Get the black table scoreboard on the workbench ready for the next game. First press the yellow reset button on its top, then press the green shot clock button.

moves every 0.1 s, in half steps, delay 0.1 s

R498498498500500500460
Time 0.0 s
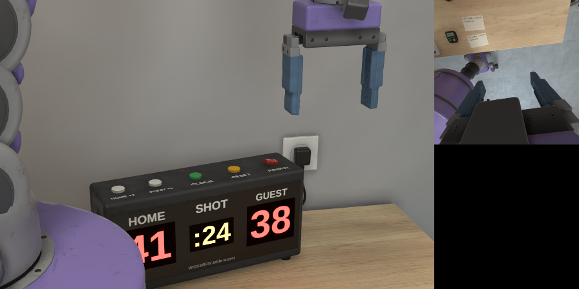C520 R539562449500600500597500525094e506463415

R493500509502500500460
R488504526502502500460
R481510546504504501460
R478514564506504501460
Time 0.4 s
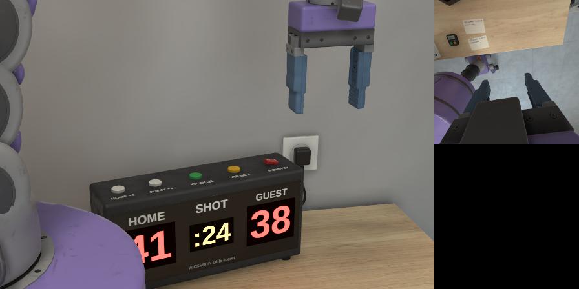C520 R537563453500600501597500524068e506463418

R474518577508504501460
R472522586510506500460
R471524592510506500460
R471526592510506500464
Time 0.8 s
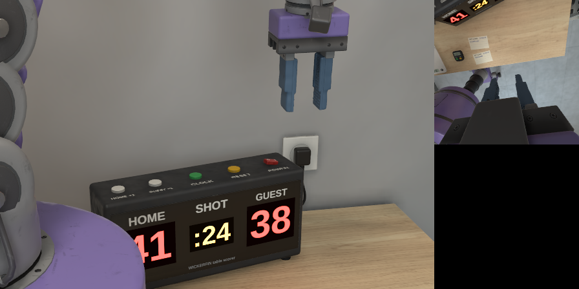C520 R532568471499600507598500520032e505467429

R470528590512506500500
R470530590512506502500
R470530590511506502500
R470532588510506500500
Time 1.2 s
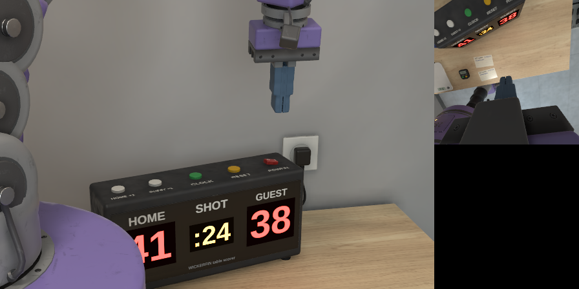C520 R526575492498599514599500516000e503474443

R472534588512506500500
R472534588512506500500
R472538586510506500500
R472540586512506500500
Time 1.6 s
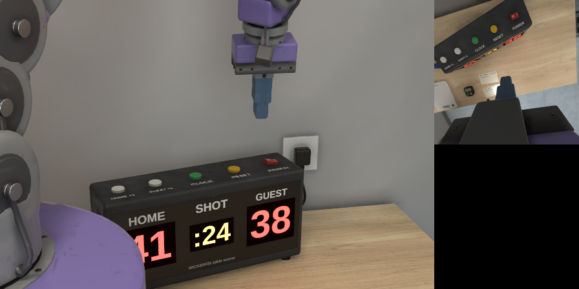C520 R521582509498598519599499512000e499483457

R474542585512506500500
R473546580510506500500
R475550579512506500500
R476554577512506500500
